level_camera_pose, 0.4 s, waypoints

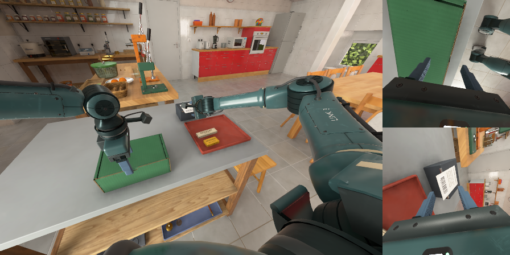R 8 340 645, -30 50 81, -18 -86 47, 56. L -200 325 269, -3 100 7, 36 8 -93, 74. Base. Head -26 36. Camera 447, 0 59 81, 100 0 0
R502585411470550581482414547056 L450581317497600507536508407074 B500500500 E500500

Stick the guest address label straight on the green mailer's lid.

R500588416469550581482414547012
